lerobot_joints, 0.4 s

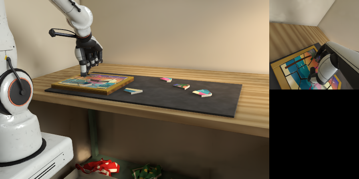R joints 0 -6 127 24 31 -56, 550 75 41, 1 -1 -100, 91 40 1, 25, tips 23 35 154, 23 99 156, 9 62 105, -15 57 94, -31 56 84. Torso joints 358. Camera -384 -570 309, 88 38 -29, 39 -92 -3
{"j1.pos": -0.4, "j2.pos": -5.6, "j3.pos": 127.4, "j4.pos": 24.1, "j5.pos": 30.7, "j6.pos": -56.3, "grip.pos": 18, "thumb_x.pos": 23.4, "thumb_y.pos": 34.7, "thumb_z.pos": 154.5, "index_x.pos": 23.5, "index_y.pos": 99.4, "index_z.pos": 156.1, "middle_x.pos": 9.2, "middle_y.pos": 62.0, "middle_z.pos": 104.9, "ring_x.pos": -14.5, "ring_y.pos": 57.5, "ring_z.pos": 93.6, "little_x.pos": -30.8, "little_y.pos": 55.9, "little_z.pos": 83.9, "t1.pos": 358.4}

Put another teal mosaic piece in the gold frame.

{"j1.pos": 9.8, "j2.pos": -11.0, "j3.pos": 132.5, "j4.pos": 20.3, "j5.pos": 29.4, "j6.pos": -49.3, "grip.pos": 17, "thumb_x.pos": 23.4, "thumb_y.pos": 34.8, "thumb_z.pos": 154.5, "index_x.pos": 23.4, "index_y.pos": 97.8, "index_z.pos": 156.2, "middle_x.pos": 9.2, "middle_y.pos": 62.0, "middle_z.pos": 105.1, "ring_x.pos": -14.6, "ring_y.pos": 57.5, "ring_z.pos": 93.7, "little_x.pos": -30.1, "little_y.pos": 55.6, "little_z.pos": 84.7, "t1.pos": 358.4}
